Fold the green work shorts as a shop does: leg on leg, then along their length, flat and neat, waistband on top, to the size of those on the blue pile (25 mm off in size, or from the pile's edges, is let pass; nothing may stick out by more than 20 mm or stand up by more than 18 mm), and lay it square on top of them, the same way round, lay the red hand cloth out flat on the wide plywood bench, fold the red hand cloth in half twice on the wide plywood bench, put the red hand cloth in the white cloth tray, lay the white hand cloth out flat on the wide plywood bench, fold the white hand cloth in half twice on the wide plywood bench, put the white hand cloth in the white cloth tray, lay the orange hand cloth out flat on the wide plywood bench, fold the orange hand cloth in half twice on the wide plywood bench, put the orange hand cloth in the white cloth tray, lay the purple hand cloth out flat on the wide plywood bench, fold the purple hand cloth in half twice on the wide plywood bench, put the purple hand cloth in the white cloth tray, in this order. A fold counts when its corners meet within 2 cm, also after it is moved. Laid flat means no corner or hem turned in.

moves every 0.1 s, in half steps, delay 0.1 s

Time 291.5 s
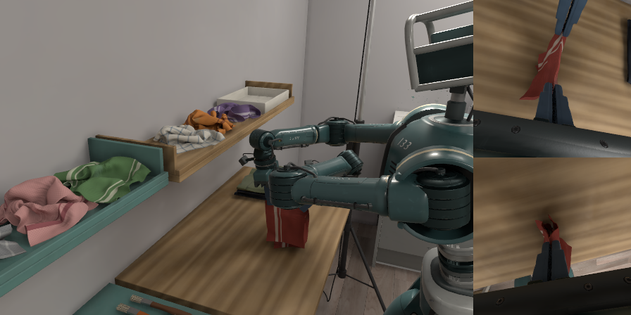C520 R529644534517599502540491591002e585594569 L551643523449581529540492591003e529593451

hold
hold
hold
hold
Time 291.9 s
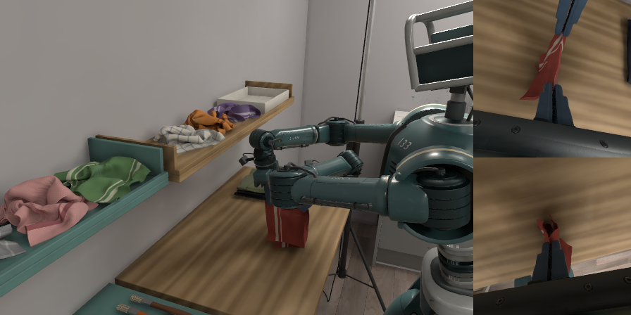C520 R529644534517599502540491591002e585594569 L551643523449581529540492591003e529593451

hold
hold
hold
hold
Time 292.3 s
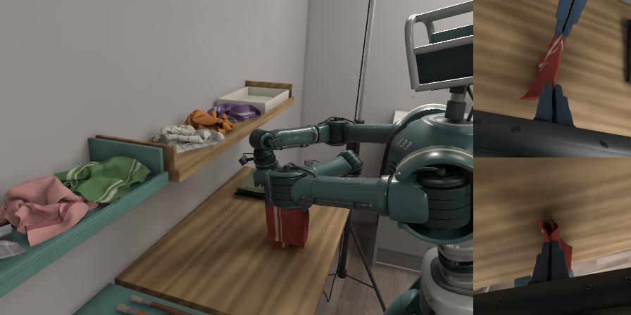C520 R529644534517599502540491591002e585594569 L551643523449581529540492591003e529593451

hold
hold
hold
hold
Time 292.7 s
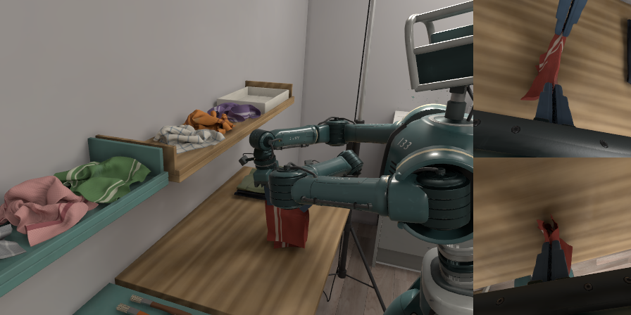C520 R529644534517599502540491591002e585594569 L551643523449581529540492591003e529593451

L500496500
L500492500500500497500
R499500501501500501500 L497484500499502496500
L494476500497502494500
R499498501 L493472501497500494500
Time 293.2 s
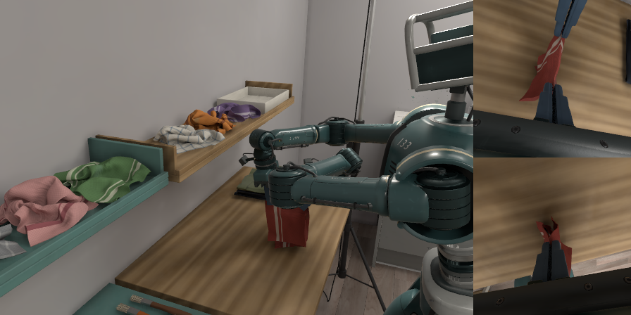C520 R529644534517599502540491591002e585594569 L551642523451582529540492591003e529592451

L493472501497500494500
R500498500 L494470503499500493500
R500498500 L494470503499500493500
R499496501 L494472503497502494500
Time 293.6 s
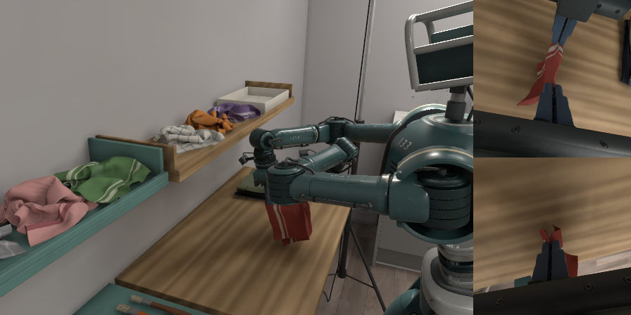C520 R529643534516599502540491591002e585593569 L550635524455585528540491591003e528590450

R499498501501500501500 L494474503497502494500
L499478501497500494500
R499500501 L500486500
hold
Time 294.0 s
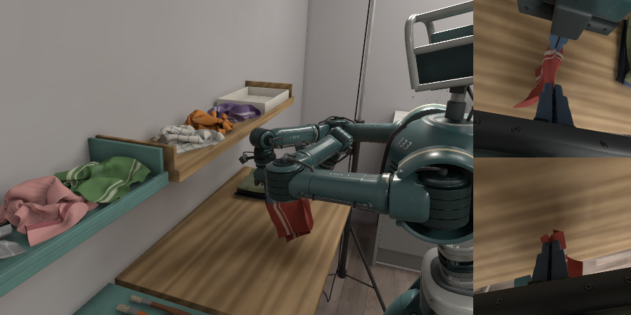C520 R529643534516599503540491591002e585593569 L548630524459587527540491591003e527587449

hold
hold
hold
hold
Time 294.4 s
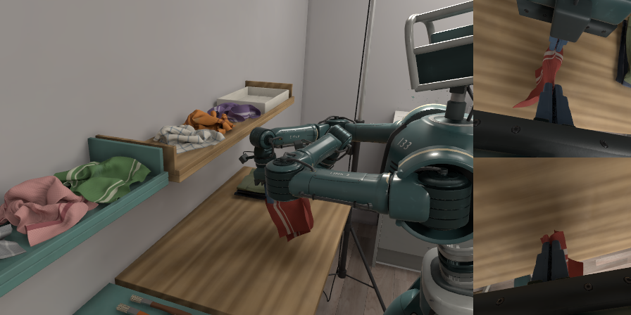C520 R529642534517599503540491591002e585593569 L548629524459587526540491591003e527587449

hold
hold
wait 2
R497508500 L497496503
R496514501500500503500 L491496505501500501500
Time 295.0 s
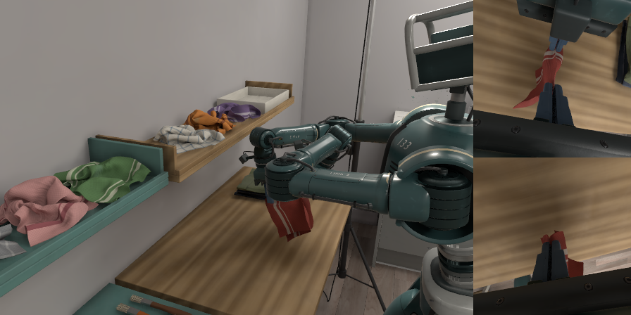C520 R529642534516599503540491591002e585593569 L548629525459587526540491591003e527587449

R497516503 L489496505
R499514501 L490496504500500503500
R499510501 L494496503
L500496503501500501500
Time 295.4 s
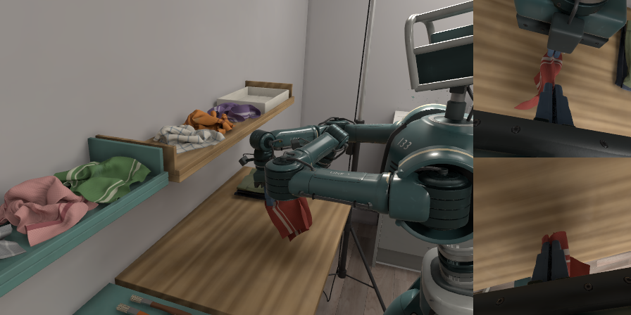C520 R528645534516599502540491591002e585594569 L545629526458587526540492591003e527586449

hold
L503498500
hold
hold
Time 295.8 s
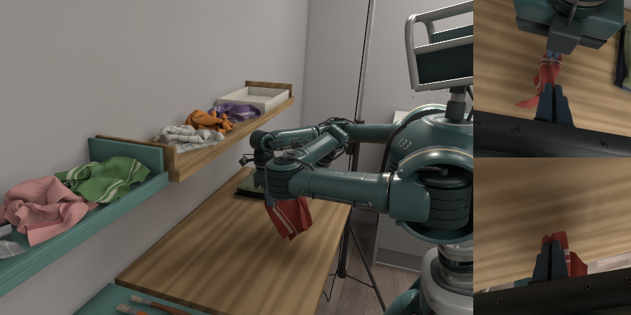C520 R528645535516599502540491591002e585594569 L545629526458587527540491591003e527586449

hold
hold
hold
hold
hold
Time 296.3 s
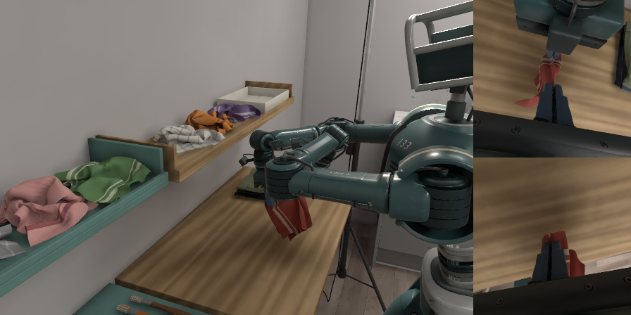C520 R528645535516599502540491591002e585594569 L545629526458587527540491591003e527586449

hold
hold
R500504503 L506502500
R503504506 L510506505500500503500
R505506511499500501500 L515514508501500504500
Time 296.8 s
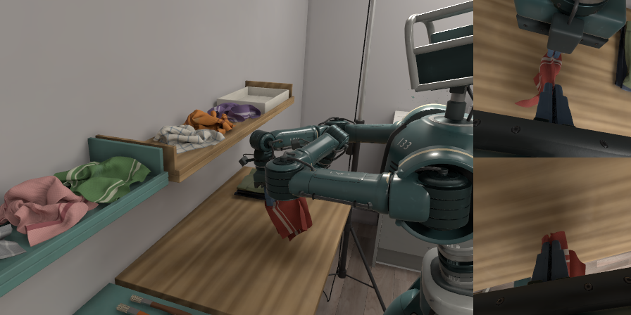C520 R529645535516599503540491591002e586594569 L545629526458587527540491591003e527587449

R507504516 L519520512501500504500
R506502519 L522524512501500504500
R506502519499500501500 L522524512501500504500
R507502516 L519524512
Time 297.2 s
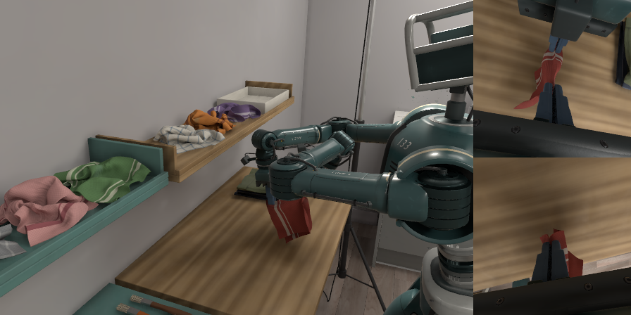C520 R530645538515599502540492591002e588594571 L550634528455585527540492591003e529588453

R507502516 L518522510500500503500
R505500511 L515518508500500503500
R504500507 L511512506500500503500
R501500504
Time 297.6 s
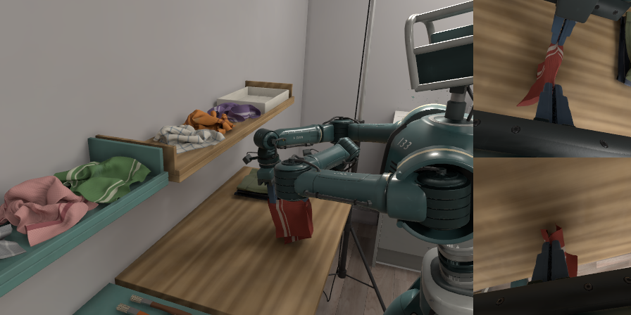C520 R532646541515599501540493591002e590594573 L553638531453584528540493591003e533590456

R500500503
hold
hold
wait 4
R497504497 L500504497
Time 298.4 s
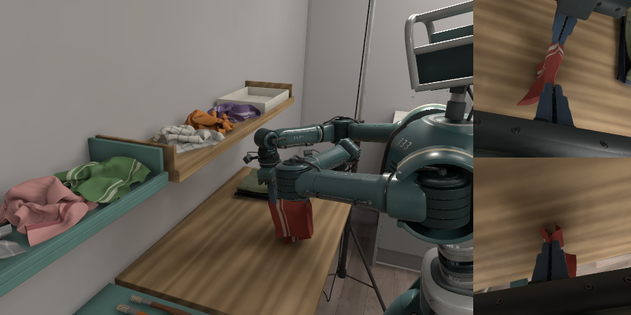C520 R532645542515599501540493591002e591594574 L553639531452584527540493591003e533591457

R496506493 L499510493501500499500
R493512487501500499500 L495516486503500497500
R491516481503500497500 L492522480504500499500
R489518477503500497500 L491524476504500499500
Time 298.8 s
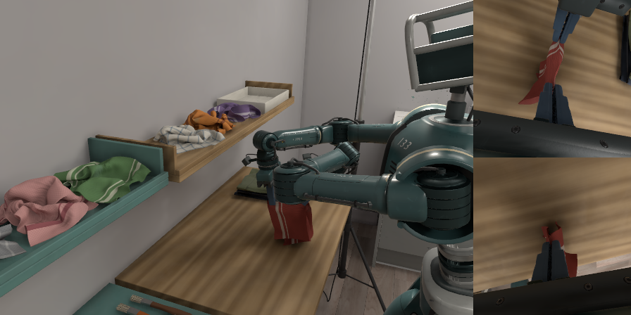C520 R531647540516599502540492591002e590595572 L552642529453584529540491591003e532592455

R490518474504500499500 L490526474503500497500
R488518473 L490524474504500499500
R488518473503500500500 L490524474
R488518473504500499500 L488522473503498500500
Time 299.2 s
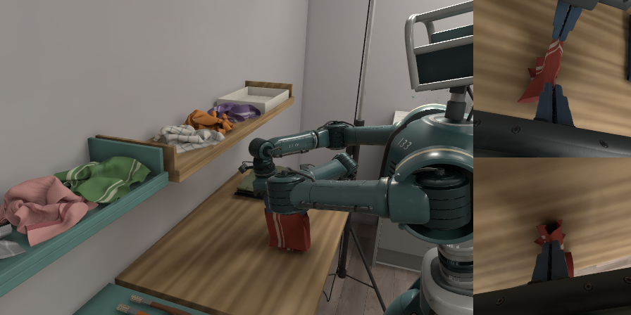C520 R528651534517598504540489591002e585596568 L550647523454583532540488591003e528595449

R488518473 L490522471503498500500
R488520473503500500500 L490522471503500500500
R488520473503500500500 L491524473503500500500
R488520473503500497500 L490526474504500499500
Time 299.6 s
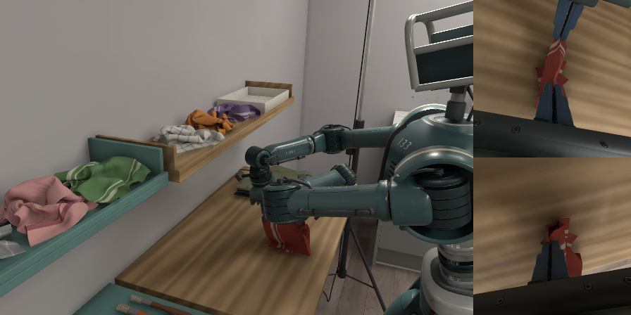C520 R526656528518598507540487591002e581598563 L548652517453582533540486591003e526598443

R490520474503500497500 L490526474
R490522474503500500500 L490526474503500500500
R489524477503500500500 L491526476504500502500
R489524477 L491526476
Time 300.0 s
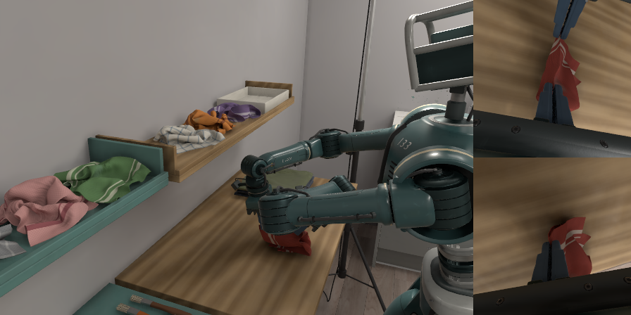C520 R523660522519598509540484590002e577600557 L545658511453581535540484590003e523601436

R488522476504500499500 L489526477504500499500
R488522476 L489526477504500499500e492506471
R491524476504500499500 L491526476504500499500e494506473
R492524477504500499500 L491526476506498500500e495510472
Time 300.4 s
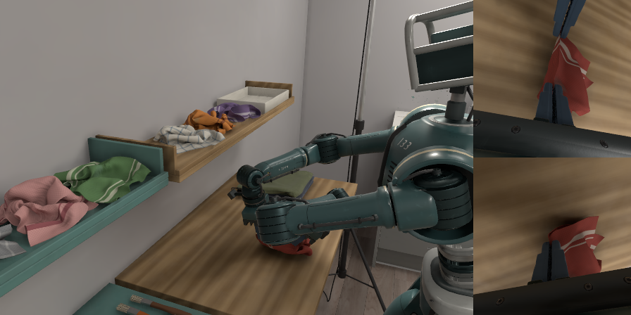C520 R521665517520597511540482590002e573602550 L543664506454580538540481590003e522603430

R491524476504500499500 L491528476506498500500
R488524476504500499500 L489528477504500499500
R488524476504500499500 L489526477504500499500
R489524477504500499500 L488526476504500499500
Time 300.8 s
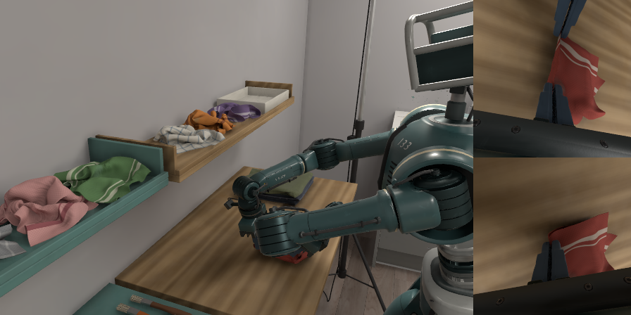C520 R518671512522597514539478589002e570605542 L541670501454579540539477589003e521606423

R491524476506500497500 L490526474504500499500
R490520474506500497500 L491522476506500497500e492488477
R490516474506500497500 L492518477507500496500e483446508
R492512483506500497500 L492512483506500497500e482422536
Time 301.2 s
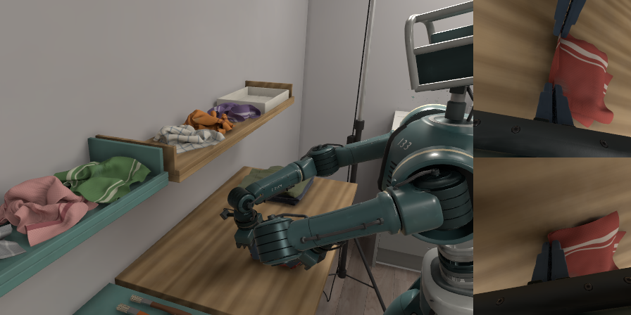C520 R516676506524595518539474588002e567606532 L539675495455578544539473588003e520607417

R495508489 L493508487e487430539
R497502494501500501500 L495506491499500499500e495460524
R499500499 L497506494e500488508
Le500498503
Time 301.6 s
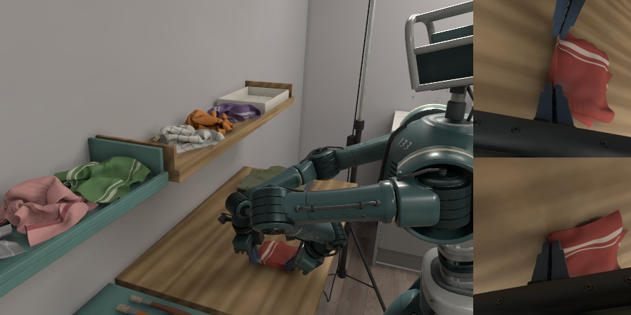C520 R515677504524595520539471588002e566607526 L538676493456577546539470587003e517593423

hold
hold
R499496499 L500500497
R497490494497500500500 L497494494494500503500
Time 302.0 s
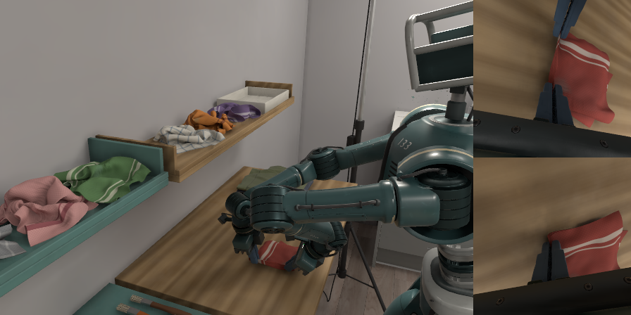C520 R515677504524595520539472588002e566606526 L538676493456577546539470587003e517593423

R498482489493500501500 L496488490490500504500
R496476487491500503500 L496480487490500504500
R496480484491500503500 L495482483490500504500
R496488479493500501500 L495488477490498504500
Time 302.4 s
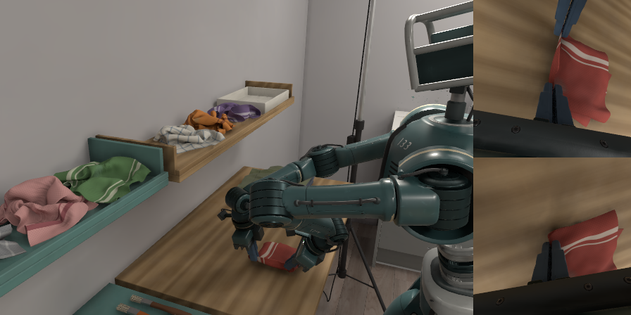C520 R514673501522596515539477589002e566605528 L537673490454579541539477589003e517590424

R497496476494500503500 L497496476493498504500
R498500472 L495498474494500503500e497490491
R500502470496500501500 L497500470496500501500e496488487
R498502469496500501500 L498502469496500501500
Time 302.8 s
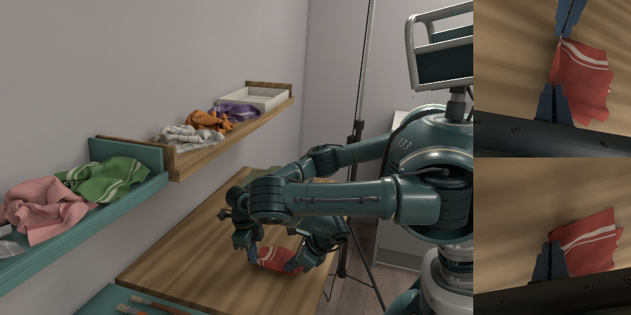C520 R514672496521597512539481590002e566605527 L536672485452580536539482590003e517587422

R498504469496500501500 L500504470
R498504472497500503500 L498504472497500503500
R498506474497500503500 L499506473
R499508473 L501510475497500500500e498510477
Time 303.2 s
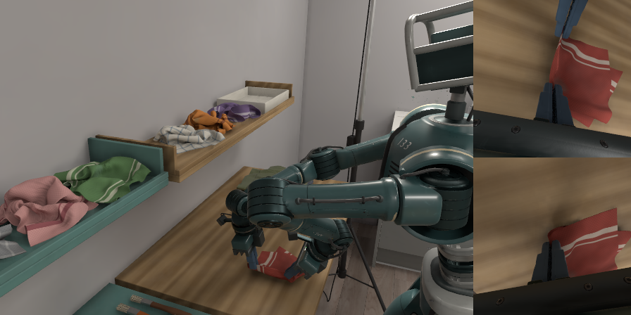C520 R513673489520598509540484590002e565605523 L536672478451580535540485591003e516586418

R499514476497500500500 L499514476497500500500e499516476
R499516479 L499514479e500510486
R500514486 L499512484499500501500
R502508490 L500510492
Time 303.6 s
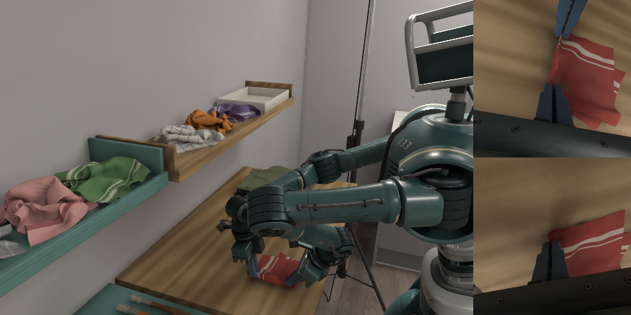C520 R513676484520598507540485591002e565606518 L535675473451580534540486591003e516589414

R500504494 L500506494
hold
hold
hold
R499494501499500501500 L500498500
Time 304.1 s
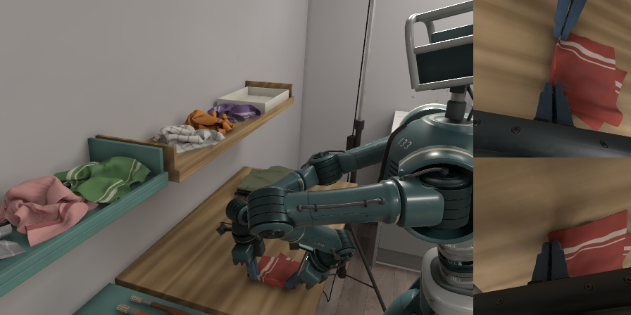C520 R513677483519598507540485591002e565607517 L535676472450580534540486591003e516589413

R498486504 L499490501497500500500e500500494
R497474506497500503500 L496478504496500501500e498498486
R496466507494500503500 L494466505496500501500
R497460508494500503500 L494460508496500501500
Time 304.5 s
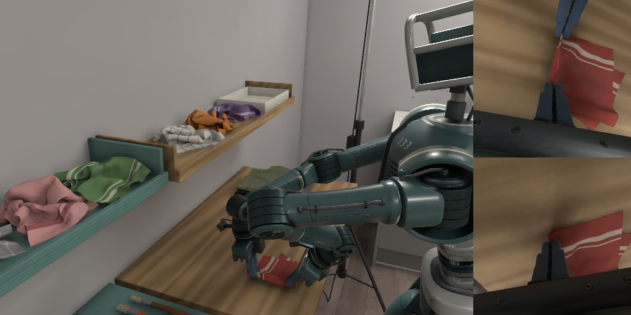C520 R513674484518598506540487591002e565606520 L535673472450581532540488591003e516589412

R497458508496500501500 L495458510496500501500
R497458508496500501500 L495460510496500501500
R497460508494500503500 L497460511496500501500
R498460513 L498460513496500504500e498468516
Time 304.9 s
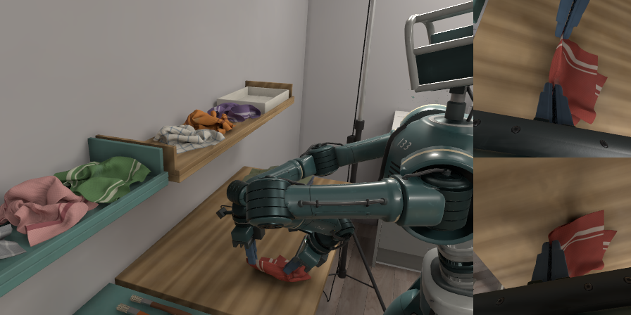C520 R512664485516599502540491591002e565603526 L534664474450581530540491591003e515583412

R500460514496500501500 L500460511496500504500
R498458513496500501500 L498458513496500501500
R501460513496500501500 L500460511496500501500
R501460510496500501500 L501460510496500501500e504466513
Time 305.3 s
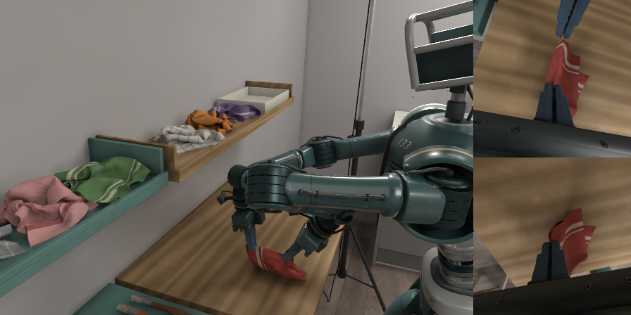C520 R512655488515599499540495591002e565599532 L534655477448581527540495591003e515576415

R500460508496500501500 L500458508496500501500e507462513
R500460506496500501500 L498460507496500501500
R500462506496500501500 L498464504497500503500
R500472503 L500472503497500503500
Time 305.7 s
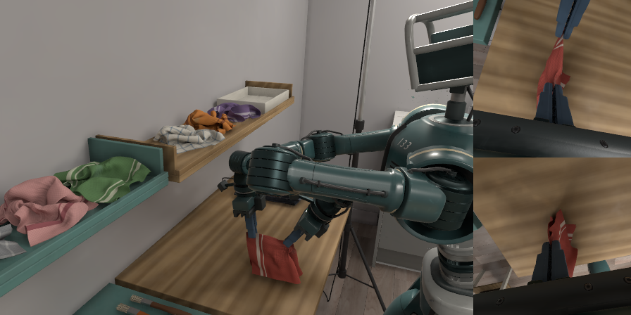C520 R512646490513599496540498592002e565595536 L534646479447581525540498592003e516569417

R500484500499500501500 L500482503
R500492500
hold
hold
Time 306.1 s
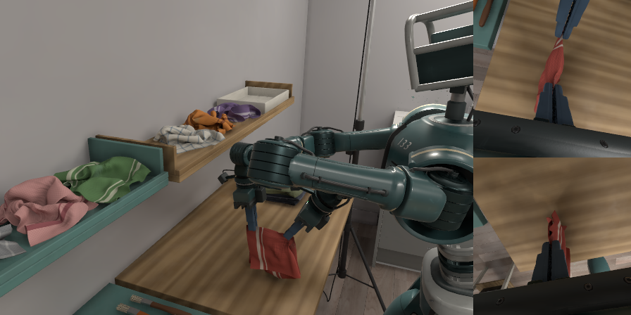C520 R512642490512599494540500592002e565594538 L534642480447581524540500591003e516566417

L500500500
hold
hold
hold
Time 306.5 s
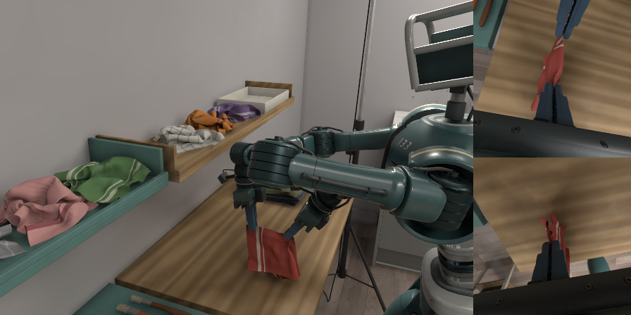C520 R512642491512599495540500592002e565594538 L534642480446581524540500592003e516566417

hold
hold
hold
hold
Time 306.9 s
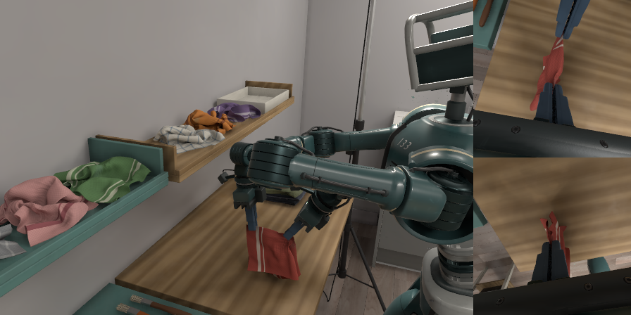C520 R512642491513599495540500592002e565594538 L534642480446581524540500592003e516566417

hold
hold
hold
hold
